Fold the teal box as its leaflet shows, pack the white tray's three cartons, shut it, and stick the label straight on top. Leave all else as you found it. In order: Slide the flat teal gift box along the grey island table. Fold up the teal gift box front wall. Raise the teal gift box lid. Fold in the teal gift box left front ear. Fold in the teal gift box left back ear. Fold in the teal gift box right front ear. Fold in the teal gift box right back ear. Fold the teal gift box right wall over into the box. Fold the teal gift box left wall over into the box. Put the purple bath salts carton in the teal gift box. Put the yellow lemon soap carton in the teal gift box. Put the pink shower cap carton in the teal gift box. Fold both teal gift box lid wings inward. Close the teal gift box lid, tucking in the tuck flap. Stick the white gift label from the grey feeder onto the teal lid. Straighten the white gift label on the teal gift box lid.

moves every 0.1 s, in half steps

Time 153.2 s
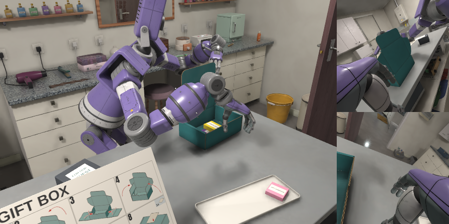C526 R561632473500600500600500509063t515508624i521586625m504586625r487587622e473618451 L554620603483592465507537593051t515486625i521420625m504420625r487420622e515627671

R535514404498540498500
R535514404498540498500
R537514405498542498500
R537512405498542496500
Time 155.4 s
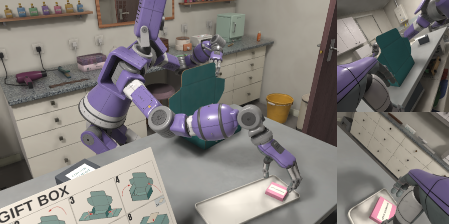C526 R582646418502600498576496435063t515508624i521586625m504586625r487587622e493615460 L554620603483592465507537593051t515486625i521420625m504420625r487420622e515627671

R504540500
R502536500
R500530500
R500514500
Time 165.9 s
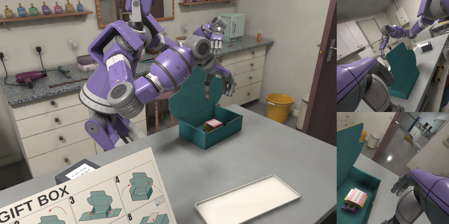C526 R542602489500600500588500548067t515506624i521587625m504588625r487588621e463589450 L554596603482592465507537593051t515486625i521420625m504420625r487420622e514604666

hold
R500496500500500500500
hold
B501502496
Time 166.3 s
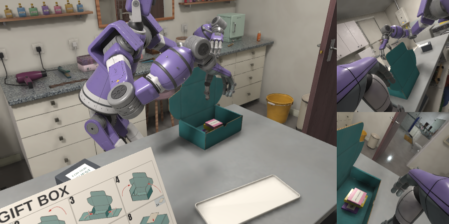C526 R542602489500600500588500548067t515506624i521587625m504588625r487588621e463590450 L554595603482592465507537593051t515486625i521420625m504420625r487420622e514604666

B502505486
L502500500 B504509473
B506514460
B507518450
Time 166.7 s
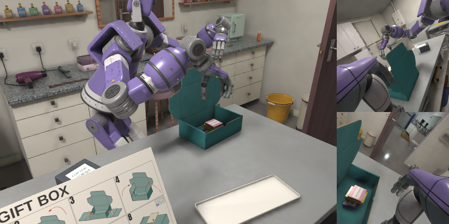C526 R539602486500600500590500543067t515506624i521587625m504588625r487588621e457590452 L557595599481592466512537592051t515486625i521420625m504420625r487420622e523604664

B509521440
B510524431
B512526424
B512527423
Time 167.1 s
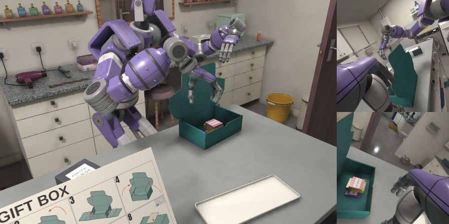C526 R526602477500600500597500524067t515506624i521587625m504588625r487588621e440590460 L566595584474592471531537588051t515486625i521420625m504420625r487420622e544604656

B513528419
B513527420
B512526424
B512525427
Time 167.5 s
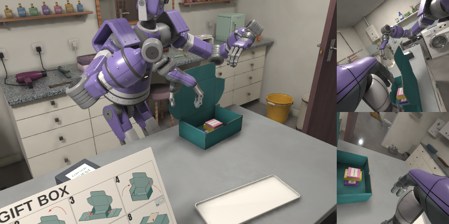C526 R511602471500600500600500504067t515506624i521587625m504588625r487588621e421590474 L573595568469592476548537579051t515486625i521420625m504420625r487420622e569604639

B510522436
B509520443
B507516454
B505512466
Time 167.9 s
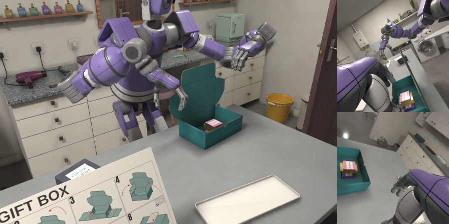C526 R496602467500600500599500484067t515506624i521587625m504588625r487588621e410590486 L576596551464592483563537568051t515486625i521420625m504420625r487420622e583604624

B503507478
hold
hold
hold
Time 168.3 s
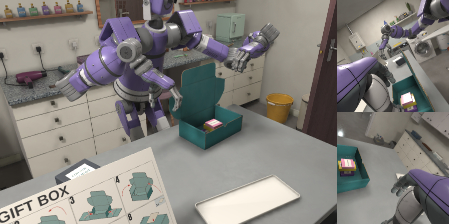C526 R493602467500600500598500480067t515506624i521587625m504588625r487588621e408590489 L576595547464592484566537566051t515486625i521420625m504420625r487420622e586604621

hold
hold
R500500506506502496500t500503500i500496500m500497500r500497500 L502502502502494506500t500498500i500503500m500503500r500503500
R498502512514506492500t500509500i500491500m500492500r500491500 L502506502506488512500t500496500i500505500m500505500r500505500
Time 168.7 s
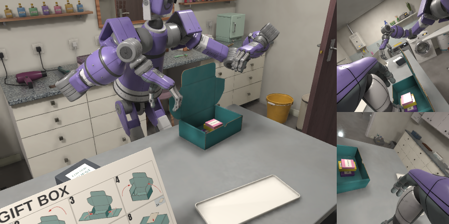C526 R493602467501600501598500480066t515506624i521586625m504587625r487588621e407590489 L576596547463592484564537567050t515486625i521421625m504421625r487421622e586604621

R498504518524510488500t500512500i500487500m500488500r500488500 L504508504510482518500t500495500i500505500m500505500r500505500
R498504522528512486500t499511500i500489500m500488500r500488500 L506510506512476522500t500496500i500505500m500505500r500505500
R498506524530514484500t499504500i500495500m500495500r500495500 L508510506514474524500t500496500
R498506526532514484500t500502500i500498500m500496500r500496500 L506512508514474526500t500493499i500504500
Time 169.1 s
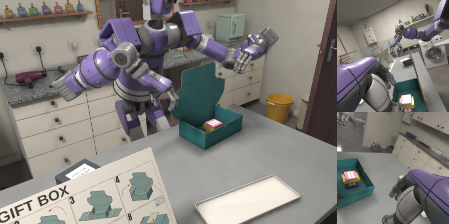C526 R493603472510598520596495471040t515518624i521573625m504574625r487574621e403591492 L576597548452586485547540579039t515481625i521427625m504427625r487427622e584606627

R496506526532514484500t500503500i500499500 L506512508514474526500t500499500i500501500
R496506524532514484500i500498500 L506512506514474524500t499500500
R498508526530514484500t501511498i500493499m500496499 L506510506512474524500i500499500
R498508526530512484500t500501500i499500500m500499500 L506512506512474524500
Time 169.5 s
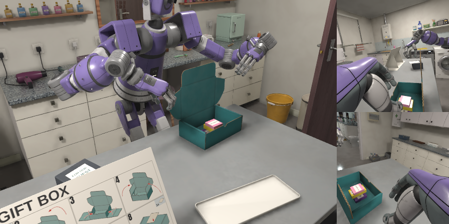C526 R493604478524589539591493460033t515523624i521570625m504572625r487572621e397592497 L577599549440578482523539589036t515479624i521428625m504428625r487427622e581608633

R498508526532512484500i500502500m500501500 L506514508514474524500
R498508526532514484500 L506512508514474524500
R498508528530514484500m500501500 L504512508512476524500
R496508528530514484500 L504512508512476526500
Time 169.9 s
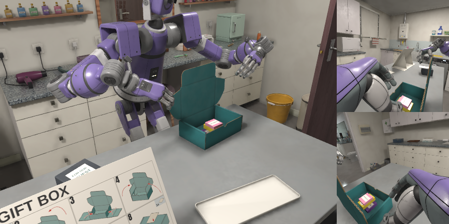C526 R493605485538575555586493450036t515522624i521572625m504572625r487572621e393598504 L578602551431568476500533595036t515479624i521428625m504428625r487427622e578610641

R496508528532512484500 L504512508514474526500
R498510526532512484500 L502512508514474524500
R498510526532512484500 L502512510514474524500
R498510528530512486500 L502512510514474524500
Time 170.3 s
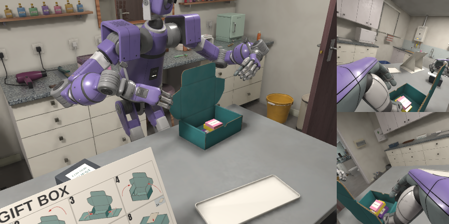C526 R492606490551556566581496441036t515522624i521572625m504572625r487572621e391607513 L578604552424557469477522595036t515479624i521428625m504428625r487427622e573611648

R498508524526512488500 L500512512514474524500
R500504516518508490500 L496512514512474524500
R500502510510504494500 L490512518512474526500
L484512520512476524500
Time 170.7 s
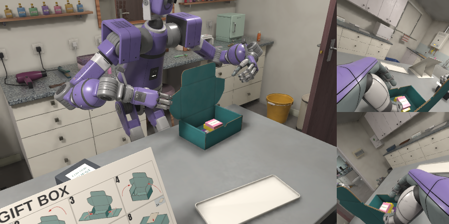C526 R492606495558542569577500436036t515522624i521572625m504572625r487572621e390613520 L577606555422546459457507590036t515479624i521428625m504428625r487427622e567612656

L470508526510484516500
L462504529
L470502522
L488500508500500500500
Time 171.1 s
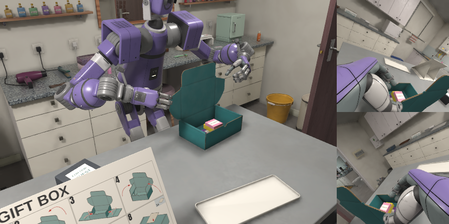C526 R492606495558542569577500436036t515522624i521572625m504572625r487572621e390613520 L571607560422543455450500586036t515479624i521428625m504428625r487428622e560613663

hold
hold
R510506508 L490508494
R522512520 L478514488
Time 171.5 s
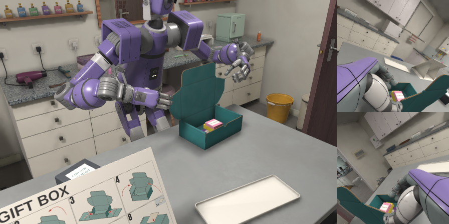C526 R493607495558542569577500436036t515522624i521572625m504572625r487572621e390613520 L570607559422542454450500586036t515479624i521428625m504428625r487428622e560613663

R532520532 L466520480
R535522538 L460522477
R532522534 L462520479
R524516526 L472516484
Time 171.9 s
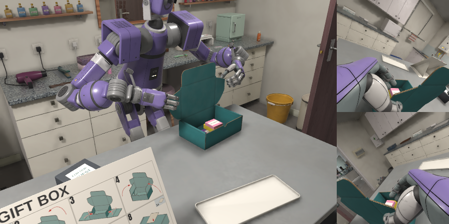C526 R500611502558542569577500436036t515522624i521572625m504572625r487572621e391615520 L563611555422542455450500587036t515479624i521428625m504428625r487428622e558615662

R512510516 L484508490
R504504506
L500500500
hold
hold
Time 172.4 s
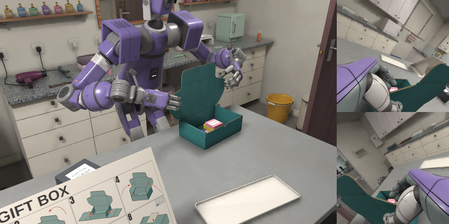C526 R501612504558542569577500436036t515522624i521572625m504572625r487572621e392615521 L561612554422542455450500586036t515479624i521428625m504428625r487428622e557615662

hold
hold
L500498500
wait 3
Rt500505500i500496500m500495500r500495500 Lt500495500i500505500m500505500r500505500
hold
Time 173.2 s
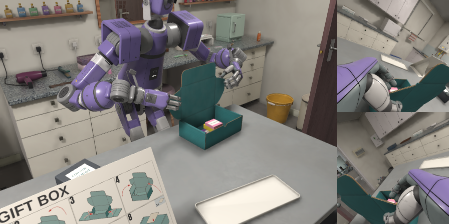C526 R501612504558542569577500436034t515523624i521571625m504571625r487571621e392615521 L561612554422542455450500586034t515478624i521429625m504429625r487429622e557615662

Rt500505500i500496500m500495500r500495500 Lt500495500i500505500m500505500r500505500
Rt500505500i500496500m500495500r500495500 Lt500495500i500505500m500505500r500505500
Rt500504500i500496500m500495500r500495500 Lt500496500i500505500m500505500r500505500
Rt500504500i500496500m500495500r500495500 Lt500495500i500505500m500505500r500505500
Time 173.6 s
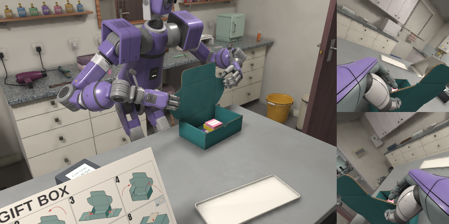C526 R501612504558542569577500436020t515530624i521565625m504563625r487563621e392615521 L561612554422543455450500586019t515471624i521437625m504437625r487436622e557615662

Rt500504500i500496500m500495500r500495500 Lt500496500i500505500m500505500r500505500
Rt500504500i500496500m500495500r500495500 Lt500495500i500505500m500505500r500505500
Rt500505500i500496500m500495500r500495500 Lt500495500i500505500m500505500r500506500
Rt500505500i500496500m500495500r500495500 Lt500495500i500505500m500505500r500506500
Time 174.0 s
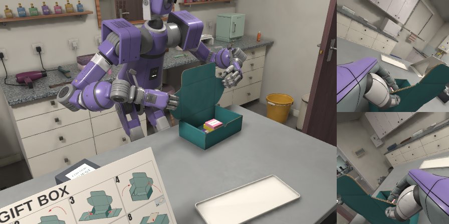C526 R501612504558542569577500436011t515534625i521561625m504558625r487558622e392615521 L561612554422543455450500586009t515466625i521442625m504442625r487442622e557615662

Rt500505500i500496500m500495500r500495500 Lt500495500i500505500m500505500r500506500
Rt500505500i500496500m500495500r500495500 Lt500495500i500506500m500505500r500505500
Rt500505500i500496500m500495500 Lt500495500m500505500
Rt500500499i500495500m500499500 Lt501490496i499506497m500502498r500504500
